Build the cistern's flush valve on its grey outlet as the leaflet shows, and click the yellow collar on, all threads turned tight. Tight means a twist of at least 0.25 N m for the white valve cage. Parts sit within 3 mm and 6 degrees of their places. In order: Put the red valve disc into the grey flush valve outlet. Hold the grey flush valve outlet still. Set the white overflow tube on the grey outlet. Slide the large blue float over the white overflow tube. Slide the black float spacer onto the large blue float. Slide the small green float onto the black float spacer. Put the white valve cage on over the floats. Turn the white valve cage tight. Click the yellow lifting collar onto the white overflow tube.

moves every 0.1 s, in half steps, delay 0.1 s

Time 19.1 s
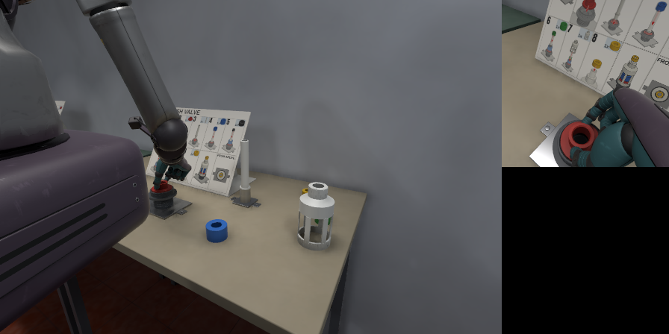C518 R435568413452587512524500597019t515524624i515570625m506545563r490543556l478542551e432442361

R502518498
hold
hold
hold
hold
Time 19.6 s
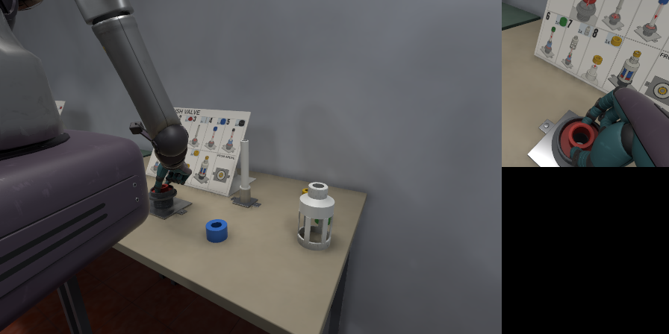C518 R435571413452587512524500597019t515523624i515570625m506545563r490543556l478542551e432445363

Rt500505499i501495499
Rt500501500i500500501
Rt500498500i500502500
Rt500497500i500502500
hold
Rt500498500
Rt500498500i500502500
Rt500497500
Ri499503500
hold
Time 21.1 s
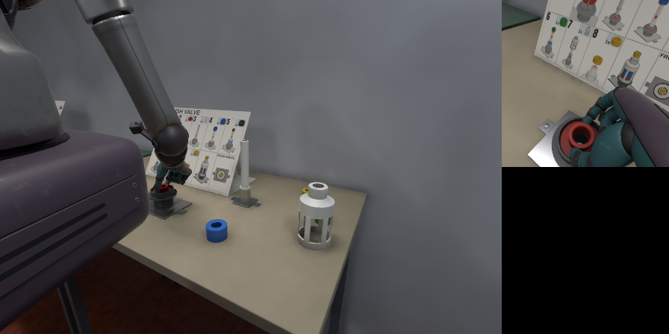C518 R435570413452587512524500597021t515522624i515572625m506545563r490543556l478542551e432445363

R501494496
R501474496
R511456488t500491501i500507501
R526444477500502500500t500494501i500503501m500500501
R550442458500506500500t501499500i501501500m500499505r500500503l500499501
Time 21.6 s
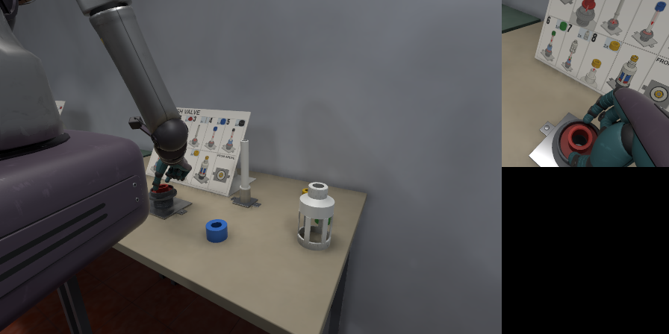C518 R435566413452587512524500597031t514515624i514577625m506545563r490543556l478542551e432442361

R574446440500510500500m500498507r500498506l501498505
R595452433500510500500m500499507r500497507l500498504
R610456436500512500500t500501500m500500506r500498505l501499506
R622460449500512500500r500500502
R628462467500512500500m500500503r500500502l501499504
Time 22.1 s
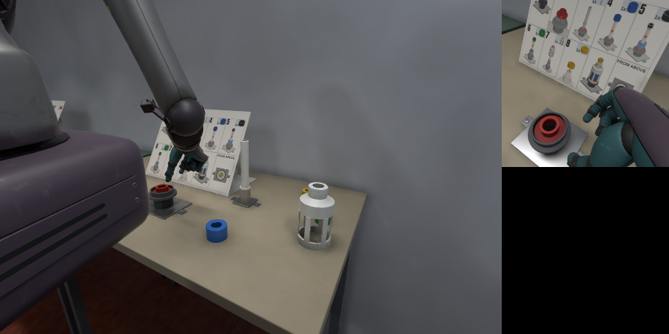C518 R452556402453587515530500595029t515516624i515577625m506543572r490541564l479540557e439432356

R633464480500512500500r500500502l500500502
R637466491500514500500l500500501
R638466497500514500500
R639466500500514500500
R636466507500514500500
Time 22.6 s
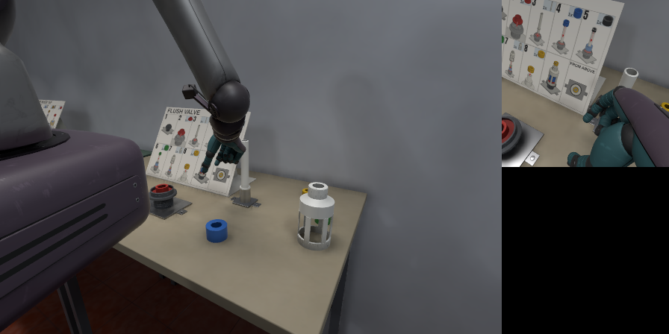C518 R478549399454587519539500592029t515516624i515577625m506543574r490541566l479539559e453428354

R631468520500514500500
R614474541500514500500
R591480563500514500500
R562488573500512500500
R536494569
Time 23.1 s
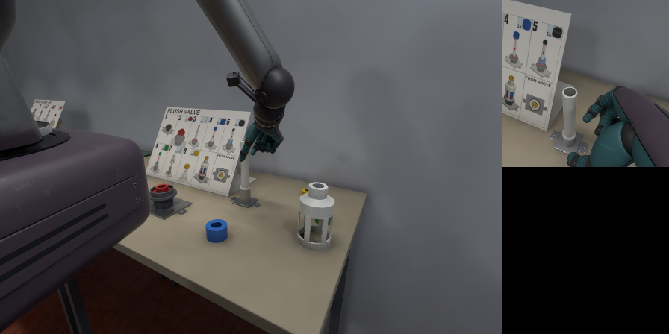C518 R501543407456587523547500588029t515516624i515577625m506543574r490541566l479539559e464429352

R518498551
R508498530
R503500513500502498500
hold
hold
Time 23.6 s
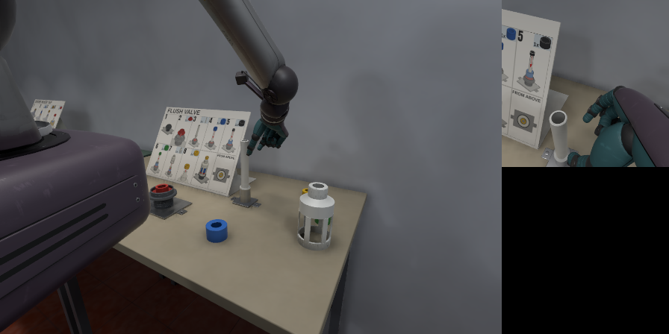C518 R504542415457587524549500587029t515516624i515577625m506543574r490541566l479539559e465431354

hold
hold
R491520502t500504500i500496500
R482538508
R472562516t500501500i500500501
R465574521t500504500i500497500m500500499
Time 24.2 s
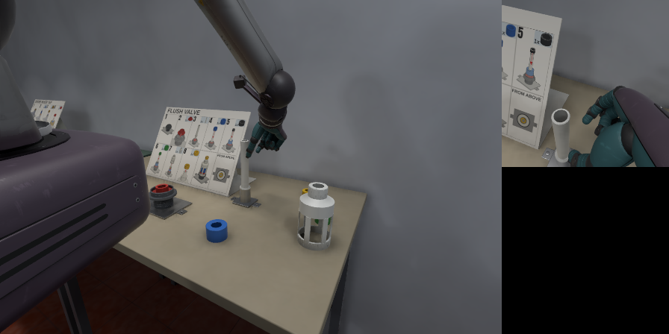C518 R503546416457587524550500587024t515519624i515574625m506543574r490541566l479539559e465432355

R467572521t500501500i500498500m500501500
R471560518t500503500i500495500e489546530
R481540510t500499500i499500500m500500501
Rt500499500i500501500
Rt500499500
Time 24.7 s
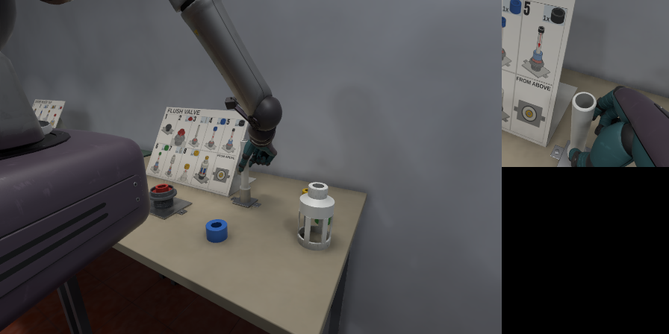C518 R497557420457587524550500587022t515521624i515572625m506544574r490541566l479539559e463441361

hold
hold
Rt500505500i500494500
Rt500512500i500488500
Ri500488500
Rt500510500i500495500
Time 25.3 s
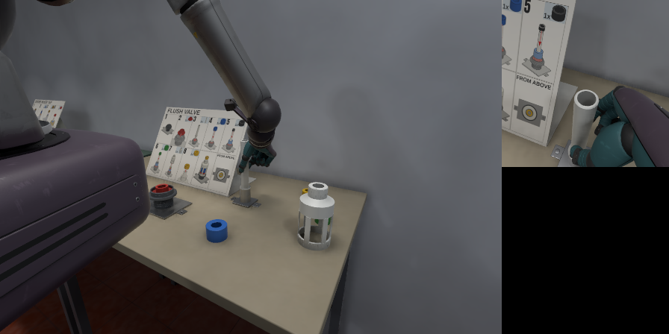C518 R497558420457587524550500587012t515528624i515565626m506543574r490541566l479539559e463442362

Rt500500499i500498499
Rt500504499i501493498m500500499r500500499l500500499
Rt501508497i502488496m500500497r500500497l500500497
Rt501511497i502488497l501500497
R500498500t501512497m500500497r500500497
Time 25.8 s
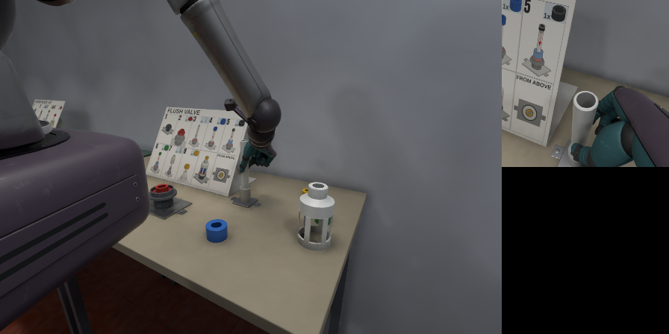C518 R497558420457587524550500587009t515529624i516562625m506544573r490541564l478539557e463442362

R500480500m500500497r500500497l501501498
R500460500m500500497l501500498
R498436498m500500497r500500497l500500498
R495422497m500500497l500500498
R479428495500498500500m500500497r500501497l500500498
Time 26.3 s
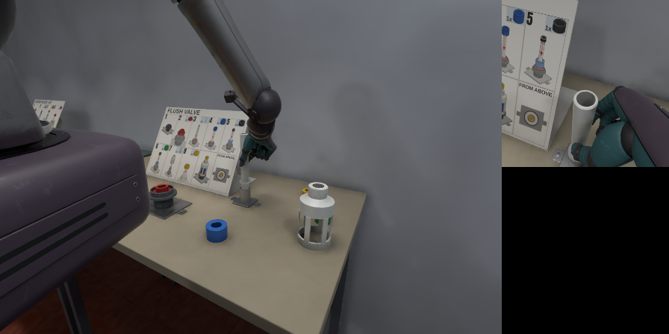C518 R497551420457587525550500587009t515529624i516563626m507544568r490541560l479540554e462438360

R457444493500494502500
R423464489500490502500m500500497r500501498l500501498
R394478487500488500500
R374480485500484500500
R366478485500482500500m500501498r499501499l500501499
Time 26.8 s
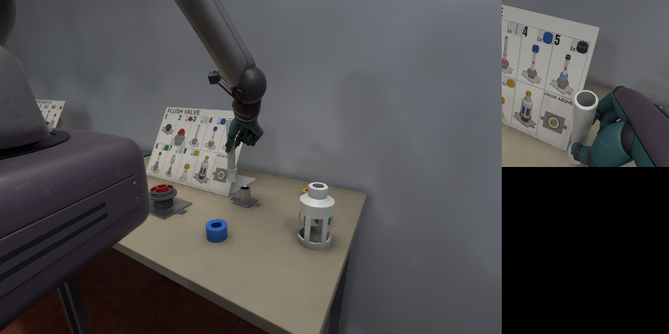C518 R487542419456587523546500589009t515529624i516563626m507544564r490542557l479541551e456428353

R362472484500480500500
R362472484500480500500
R358478483500480500500e436468464
R360490484500480502500
R366504485500482502500
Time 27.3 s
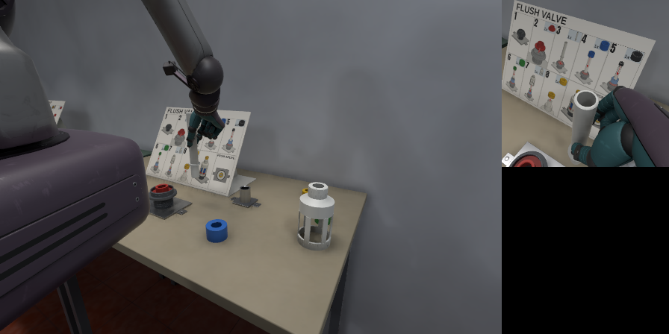C518 R457537416454587517534500594009t515529624i516563626m507545562r490542556l478542551e444420346

R378516486500484502500
R403520487500486500500
R428522491
R459514493502494500500
hold
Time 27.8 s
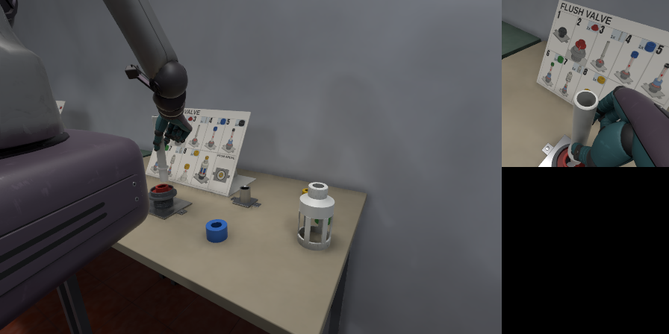C518 R437539414452587512524500597009t515529624i516563626m507545562r490542556l478542551e434419344

R493504496
hold
hold
hold
R502510498
R504520501
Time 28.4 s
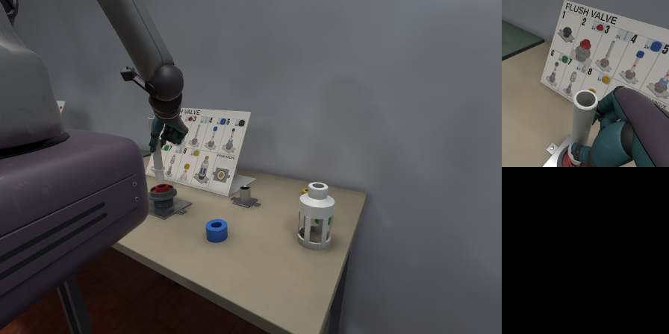C518 R435540413452587512523500597009t515529624i516563626m507545562r490542556l478542551e433420345

R504526501
R502528500
R500530498t502511497r500501500
R500532498
R500536498
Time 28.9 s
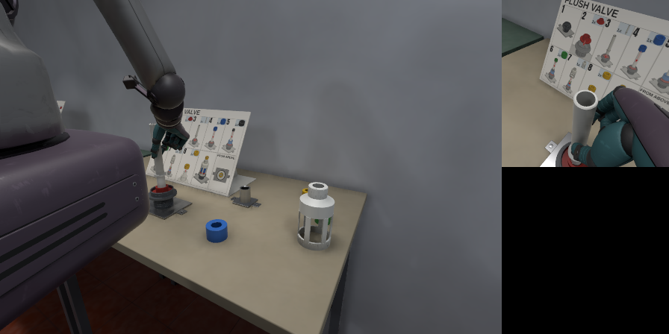C518 R435545414452587512523500597009t515529624i516563626m507545562r490543556l478542551e432424348

R500538498
R500540498
R500538498
R502528498
hold
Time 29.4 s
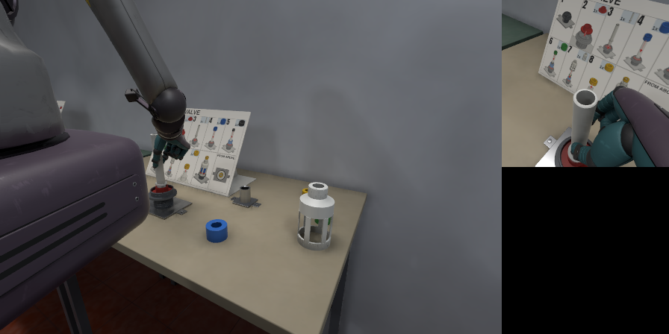C518 R435552414452587512523500597009t516529624i516563626m507545562r490543556l478542551e430429353

hold
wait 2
Rt501506499i501494499
Rt499500500i500499500
Rt500498500i500502500
Rt500496500i500504500
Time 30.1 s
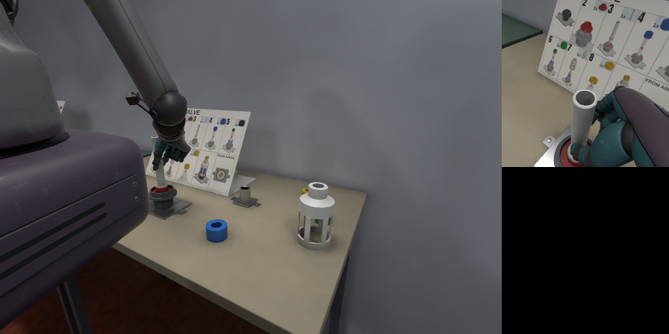C518 R435553414452587512523500597011t516528625i516563626m507545562r490543556l478542551e430431354

Rt500493500i500509500m500500502r500499502l500499501
Ri500507500m500499507r500500504l501498505
Rt499497500m500499509r500499504l500499504
Rm500499507l500499503
Ri499500500m500500505r500497504l500499504
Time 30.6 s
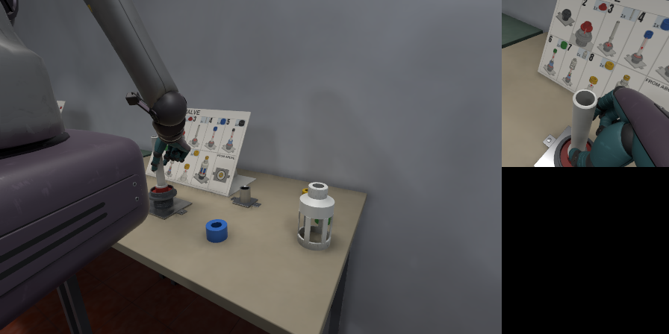C518 R435553414452587512524500597021t515521625i516572626m507544570r490542560l478540555e430431354

Rt500501500r500498505l501499504
Rl501500504
hold
Rr500500501
hold
Rm499500501
R509496496
R524486491
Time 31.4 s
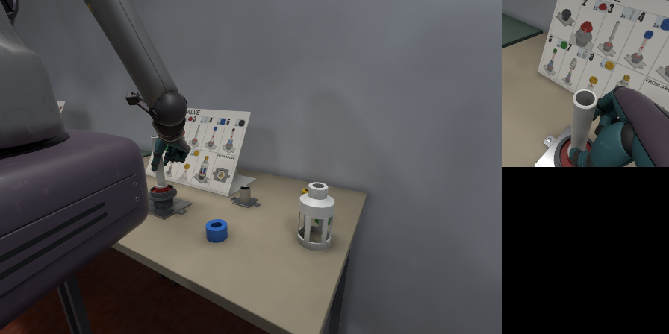C518 R435553414452587512523500597020t515522624i515572626m506543574r490540566l479539560e430431354

R549476484
R573466473
R591476456500502500500t500489500i500510500
R600496436500504500500t500480500i500519500
R601518420500508500500
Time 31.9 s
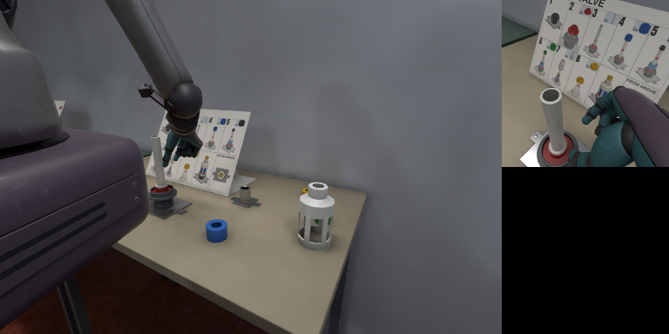C518 R445549410452587512524500597024t515520625i515574626m506543574r490540566l479539560e436427352

R600534407500508500500i500509499
R601540403500510500500
R599544401500510500500
R599544401500510500500
R599546401500510500500
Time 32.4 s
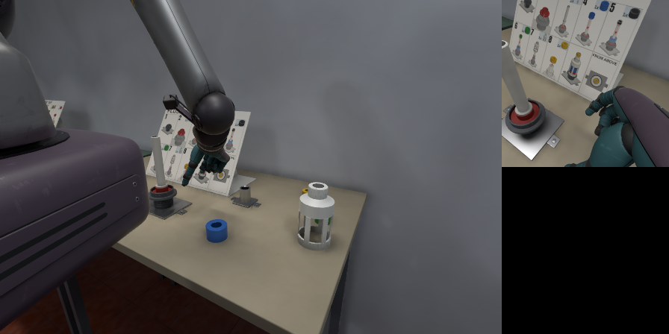C518 R465554394453587515529500596050t515502624i515591625m506543574r490540566l479539560e447432357

R597544404500508500500
R591542409500508500500
R577536421500506500500
R561530438500506500500
R540520458
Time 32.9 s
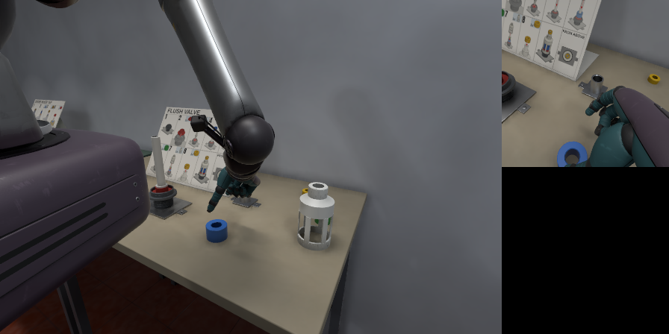C518 R484563374454587518535499594050t515502624i515591625m506543574r490540566l479539560e465443362

R524512476
R511506488
hold
hold
hold
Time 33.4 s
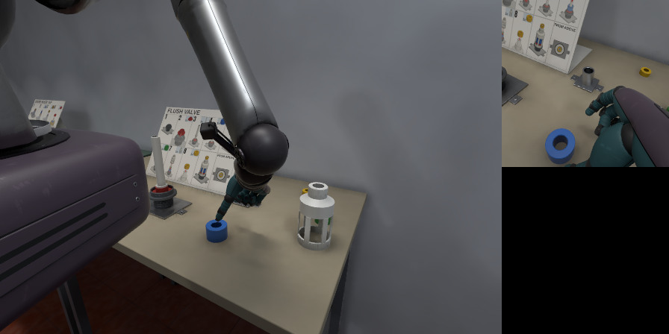C518 R489565370454587518536499593050t515502624i515591625m506543574r490540566l479539560e471447362

R489520502t500505500i500496500
R480538506
R469562512t500501500i500498500
R464574515t500506500i500493500m500500499r500500499l500500499
R464572513t500502500i500497500m501500500r500501500
R471560512t500507500i500493500m501500498r500500499l500500499
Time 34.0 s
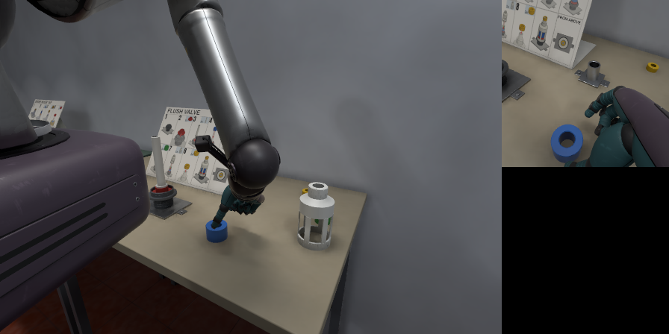C518 R485572372454587518536500593043t515506625i515586625m506543574r490540566l479539560e471453365

R480540506t500498500i500503500m500500501r500500501l500500501
Rm500500501e492518508
hold
hold
hold
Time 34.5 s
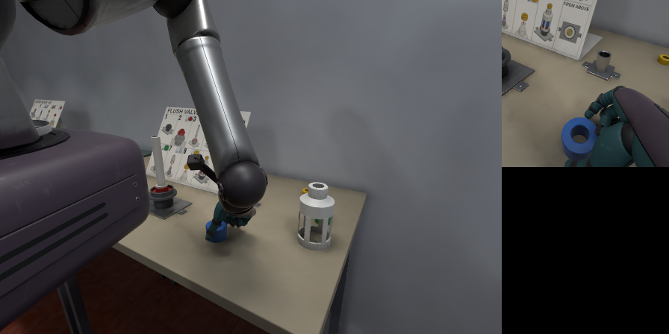C518 R481580374454587518536500593042t515507625i515586625m506543575r490540566l478539560e470460368

Rt500505500i500494500
Rt500511500i500488500
Rt500511500i500488500
Rt500510500i500495500
Rt500499500
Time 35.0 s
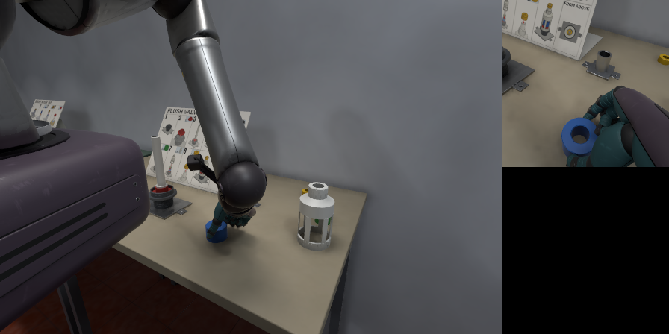C518 R481580374454587518536500593031t515515625i515577625m506543575r490540566l478539560e469460368

Rt500503499i501493499m500500498r500500498l501500498
Rt501507498i502488498m500500497r500500497
Rt500510498m500500497r500500497l501500497
R500498500t501513498i501489498m500500497r500500497
R500480500t501513499m500500497r500500497l501500497
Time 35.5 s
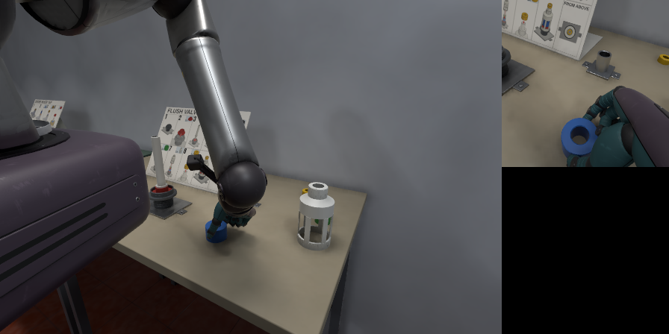C518 R481580374454587518536500593030t515514624i516575625m507544571r490540563l479539557e469460368

R495456503m500500497r500500497
R482426515m500500497r500500497l500501498
R465404529500498500500m500500497r500501497l500500498
R447392544500496502500
R433388555500494502500i501488499m500500497r500501498l500501498
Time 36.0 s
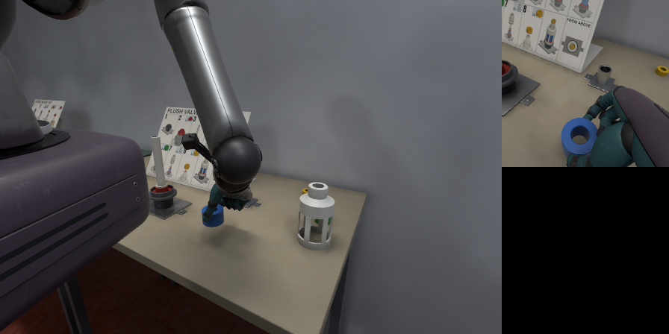C518 R479570376454587518536499593030t515515624i515575625m507544567r490540559l479540554e465450365

R428386560500494500500
R425384563500492500500
R427382562500492500500i501488498m500501498r499501499l500501499
R427382562500492500500
R428380560500492500500
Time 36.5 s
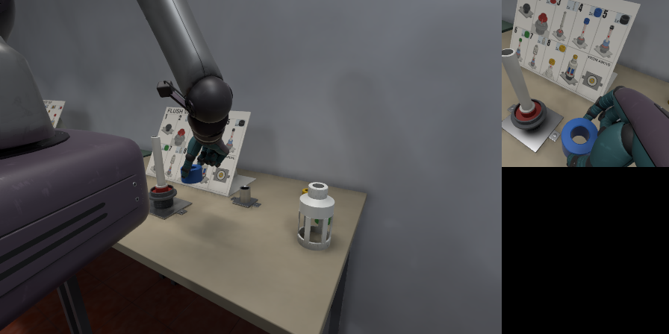C518 R464545389453587516531500595030t515515624i515575626m507544563r490542557l478541552e449424351

R427382562500494500500r500501499
R422390567500492500500
R416404574500492500500
R411436579500492500500e468478458
R409466580
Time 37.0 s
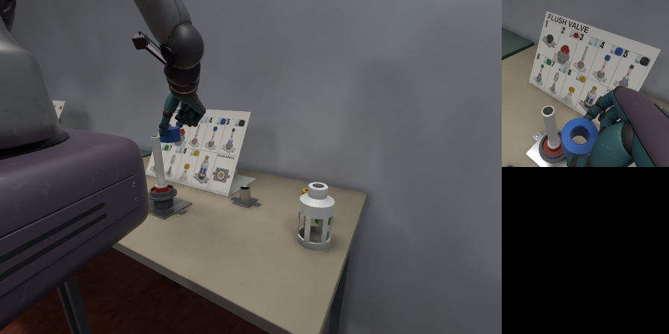C518 R448524402452587513526501596030t515515624i515575626m507545563r490543556l478541551e442408330

R422494569502496500500
R439510552502496500500
R465512531
hold
hold
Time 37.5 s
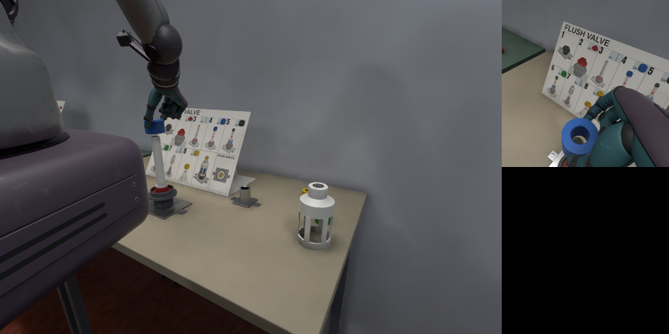C518 R436523413452587512523500597030t515515624i515575626m507545563r490543556l478541551e436409331

hold
hold
R500512498
R500522500
R500532500
R500536500
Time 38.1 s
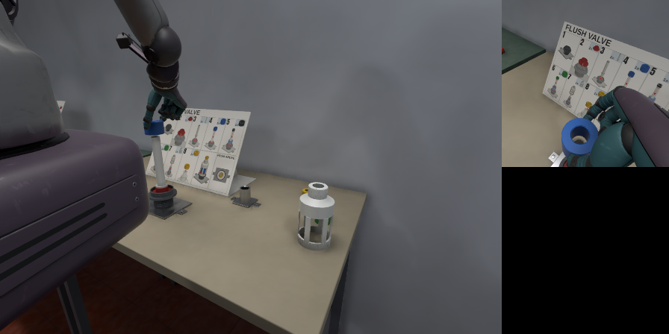C518 R435524414452587512523500597030t515515624i515575626m507545563r490543556l478541551e435410332

R500546498
R502562498
R500586498
R502606498
R500620498
